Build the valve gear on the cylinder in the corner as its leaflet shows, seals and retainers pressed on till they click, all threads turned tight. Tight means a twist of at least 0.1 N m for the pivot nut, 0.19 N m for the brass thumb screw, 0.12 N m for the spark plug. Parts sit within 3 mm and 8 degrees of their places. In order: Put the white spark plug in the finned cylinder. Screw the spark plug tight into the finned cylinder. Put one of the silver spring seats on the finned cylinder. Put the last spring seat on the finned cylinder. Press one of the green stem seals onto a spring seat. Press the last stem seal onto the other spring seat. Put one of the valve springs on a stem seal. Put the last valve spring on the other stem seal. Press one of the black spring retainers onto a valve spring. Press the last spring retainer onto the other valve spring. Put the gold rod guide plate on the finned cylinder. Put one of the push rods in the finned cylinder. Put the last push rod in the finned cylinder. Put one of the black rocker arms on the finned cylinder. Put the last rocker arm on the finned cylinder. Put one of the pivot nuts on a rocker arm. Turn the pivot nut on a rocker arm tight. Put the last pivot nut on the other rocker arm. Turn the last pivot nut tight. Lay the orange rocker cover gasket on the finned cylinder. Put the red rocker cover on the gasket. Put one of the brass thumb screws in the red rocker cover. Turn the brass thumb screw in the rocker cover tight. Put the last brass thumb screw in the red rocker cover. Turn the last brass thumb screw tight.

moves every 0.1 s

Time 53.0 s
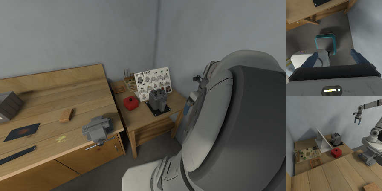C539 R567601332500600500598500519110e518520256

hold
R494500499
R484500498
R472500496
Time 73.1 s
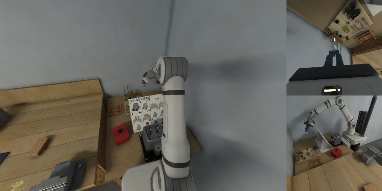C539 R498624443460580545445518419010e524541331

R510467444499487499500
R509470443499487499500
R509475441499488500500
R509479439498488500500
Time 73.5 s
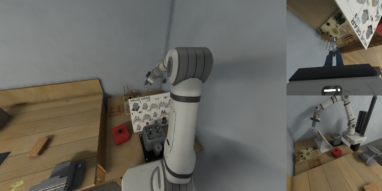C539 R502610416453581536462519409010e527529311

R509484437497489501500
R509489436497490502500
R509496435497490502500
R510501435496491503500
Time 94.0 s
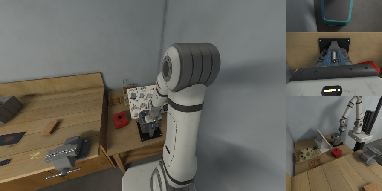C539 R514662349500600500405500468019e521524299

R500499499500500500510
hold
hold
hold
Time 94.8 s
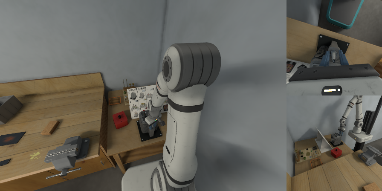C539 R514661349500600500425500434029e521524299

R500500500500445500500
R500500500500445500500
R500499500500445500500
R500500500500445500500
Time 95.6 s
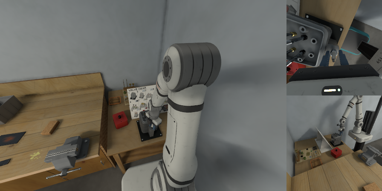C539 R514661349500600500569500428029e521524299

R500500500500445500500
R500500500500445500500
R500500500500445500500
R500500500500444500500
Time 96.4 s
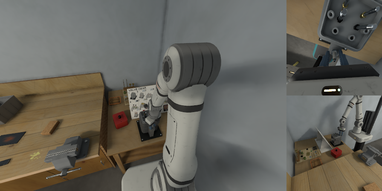C539 R514661349500600500576500565029e521524299

R501500500500445500500
R501500500501445500500
R500500500501445500500
R500500499500445500500
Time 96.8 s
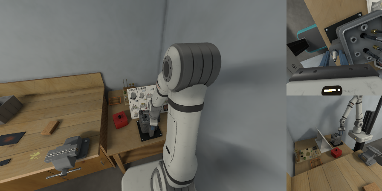C539 R514661349500600500496500600029e521524299

R500500500500445500500
R500500500500445500500
R500500500500447500500
R500500500500465500500
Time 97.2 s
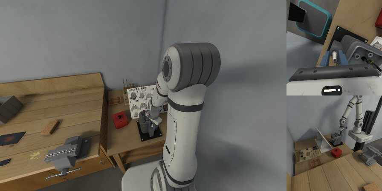C539 R514662349500600499428500570029e521524299

R500500500501486500500
hold
R500499500500500500470
hold
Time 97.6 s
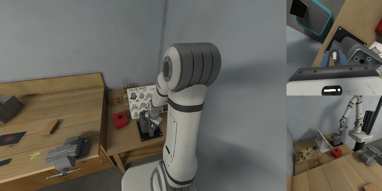C539 R514661349500600500424500565024e521524299

hold
hold
R501500499500503500500
R501500499500520500500
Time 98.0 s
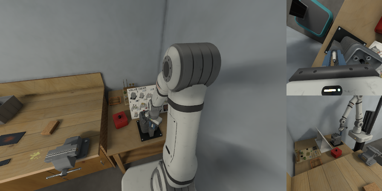C539 R514661349500600500427500569020e521524299

R501500499500541500500
R501500499500553500500
R501500499499556500500
R501500499499556500500
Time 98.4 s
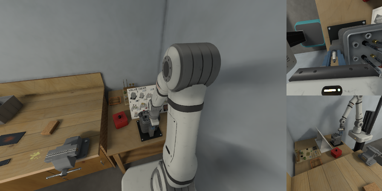C539 R514661349500600500493500600020e521524299

R501500499500556500500
R501500498500556500500
R501500498499556500500
R501500498499556500500
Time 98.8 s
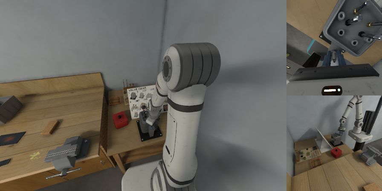C539 R514661349500600500567500574019e521524299

R501500498500556500500
R501500498500556500500
R501500498499556501500
R501500498500556501500
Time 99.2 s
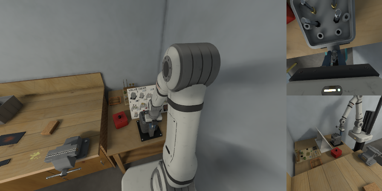C539 R514662349500600500600500503020e521524299

R500500498500556500500
R500500498499556500500
R500500498499556501500
R500499498500556501500
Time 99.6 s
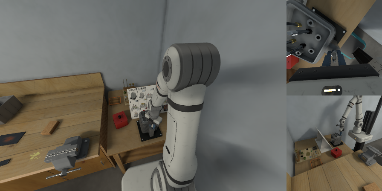C539 R514662349500600500571500430019e521524299

R500499498500556501500
R500499498500556501500
R500499498500556501500
R500499498500556501500
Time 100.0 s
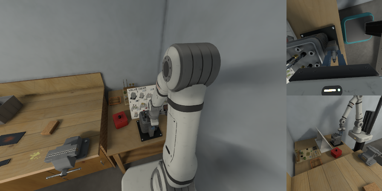C539 R514662349500600500499500400019e521524299

R500499498500556501500
R500499499500556501500
R500499499500557501500
R500499499500557500500
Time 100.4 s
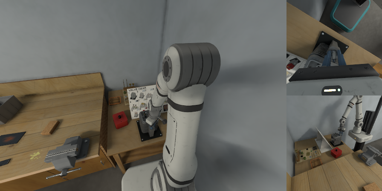C539 R514662349500600500426500432019e521524299

R500499499500553500500
R500499499500535500500
R500499499500514500500
hold
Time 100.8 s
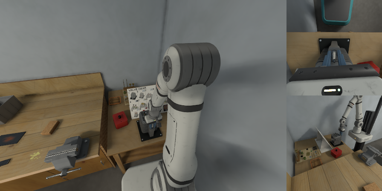C539 R514662349500600500405500468019e521524299

hold
R500499499500500500510
hold
hold
hold
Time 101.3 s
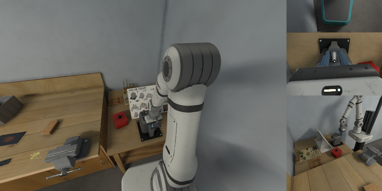C539 R514661349500600500405500468029e521524299

R500500500500489500500
R500500500500468500500
R500500500500452500500
R500500500500446500500
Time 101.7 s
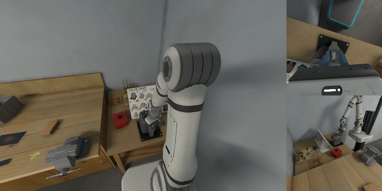C539 R514662348500600500425500434029e521524299

R500500500500445500500
R500499500500445500500
R500499500500445500500
R500500500500445500500
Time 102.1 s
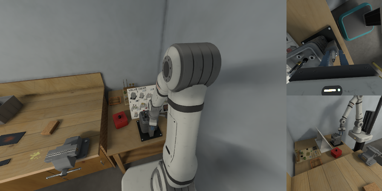C539 R514661348500600500496500400029e521524299

R500500500500445500500
R500500500500445500500
R500500500500445500500
R500500500500445500500
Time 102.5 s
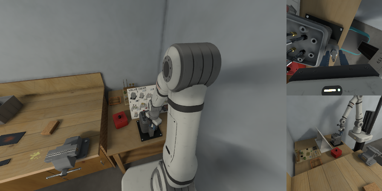C539 R514661349500600500569500428029e521524299

R500500500500445500500
R500500500500445500500
R500500500500444500500
R500499500500444500500
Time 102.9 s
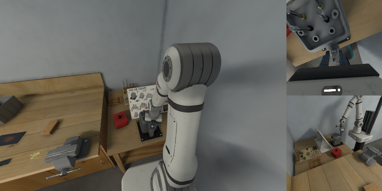C539 R514662349500600500600500500029e521524299

R500499500500445500500
R500500500500445500500
R500500500500445499500
R501500500501445500500
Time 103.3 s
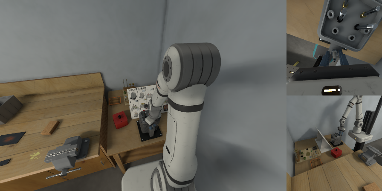C539 R514661349500600500569500572029e521524299

R500500500501445500500
R500500500500445500500
R500500500500445500500
R500500500500445500500
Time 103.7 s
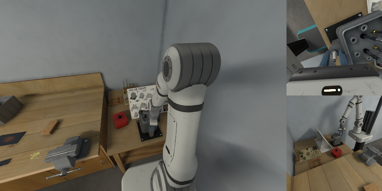C539 R514662349500600500496500600029e521524299

R500500500500445500500
R500500500500445500500
R500500500501455500500
R500499499501476500500
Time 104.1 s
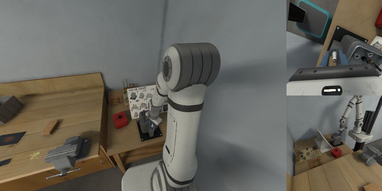C539 R514662349500600500429500570029e521524299

hold
R500500500500499500500
R501500501500500500470
hold
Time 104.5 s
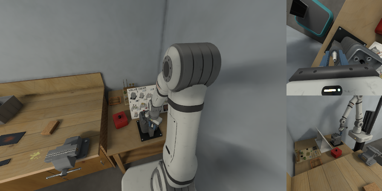C539 R514661349500600500424500565029e521524299

R500500500
hold
hold
hold
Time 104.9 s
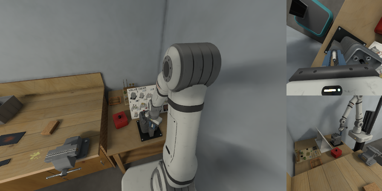C539 R514661349500600501425499566020e521524299

R501500499499510500500
R501500499499531500500
R501500499499548500500
R501500499499555500500
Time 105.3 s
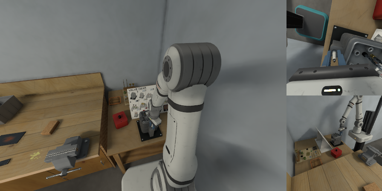C539 R514661349500600500455500589020e521524299

R501500499499556500500
R501500499499556500500
R501500498499556500500
R501500498499556500500
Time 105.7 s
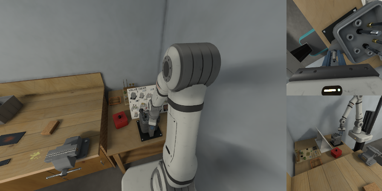C539 R514661349500600500533500594020e521524299

R501500498499556500500
R501500498499556500500
R501500498499556500500
R501500498500556501500
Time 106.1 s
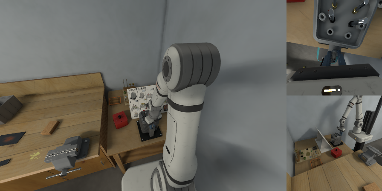C539 R514661349500600500591499542020e521524299

R500500498500556501500
R500500498499556501500
R500500498499556500500
R500500498499556501500
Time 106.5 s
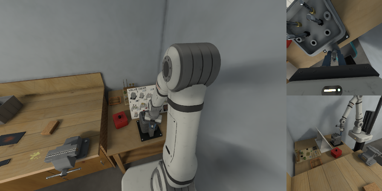C539 R514662349501600501593500463019e521524299

R500499498499556501500
R500499498499556501500
R500499498499556501500
R500499498499556500500
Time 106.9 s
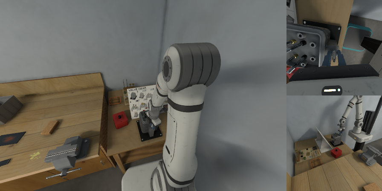C539 R514662349500600500538500407020e521524299

R500499498500556500500
R500499498500556501500
R500499498500556501500
R500499499500556500500
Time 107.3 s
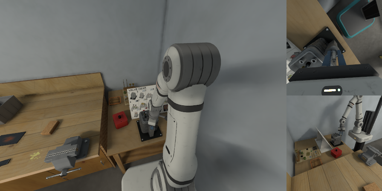C539 R514662349500600500469500405020e521524299

R500499499499556500500
R500499499500556501500
R500499499500545500500
R500499499500524500500
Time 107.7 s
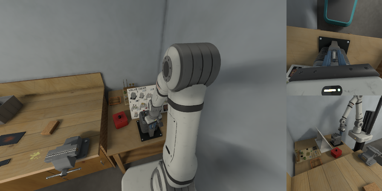C539 R514662349500600500408500462019e521524299

hold
hold
R500499499500500500510
hold
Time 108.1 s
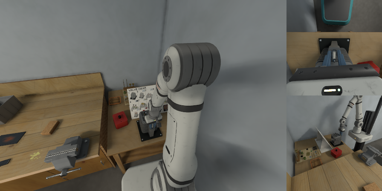C539 R514662349500600500405500468019e521524299

hold
hold
R500500500500497500500
R500500500500479500500
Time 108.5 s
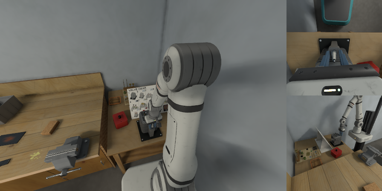C539 R514661349500600500406500466029e521524299

R500500500500459500500
R500500500500448500500
R500500500500445500500
R500499500500445500500
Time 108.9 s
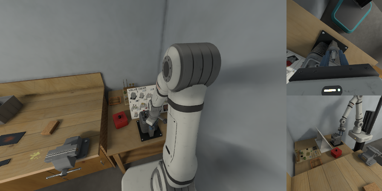C539 R514662349500600500448500415029e521524299

R500499500500445500500
R500500500500445500500
R500500500500445500500
R500500500500445500500
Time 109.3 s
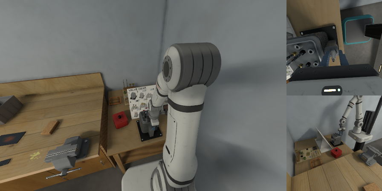C539 R514661349500600500525500403029e521524299

R500500500500445500500
R500500500500445500500
R500500500500444500500
R500500500500444500500
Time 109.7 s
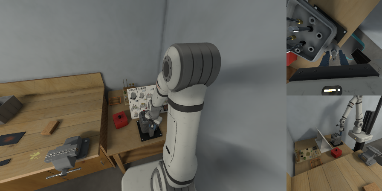C539 R514661349500600500587500452029e521524299

R501500500500445500500
R501500500500445500500
R500500500500445500500
R499499500501445500500
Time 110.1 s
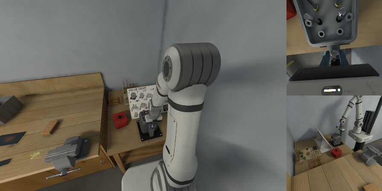C539 R514662349500600500596500529029e521524300

R500499500501445500500
R500500499500445500500
R500500500500445499500
R500500500500445500500
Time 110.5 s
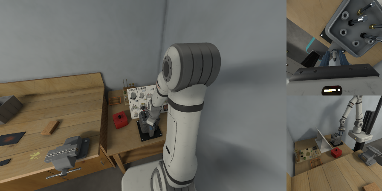C539 R514661349500600500545500589029e521524299

R500500500500445500500
R501500500500445500500
R500500500501444500500
R500500500501445500500
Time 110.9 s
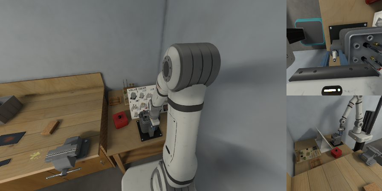C539 R514662349500600500467500594029e521524299

R500499500500448500500
R500499500500465500500
R500500500500486500500
hold
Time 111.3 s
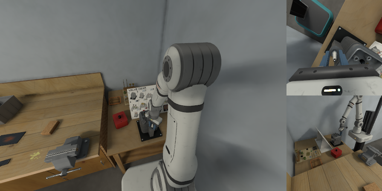C539 R514661349500600500425500566029e521524299

R500500500500500500470
hold
hold
hold
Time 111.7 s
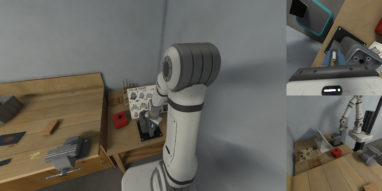C539 R514661349500600500424500566020e521524299

R501500499500503500500
R501500499500520500500
R501500499500540500500
R501500499500551500500
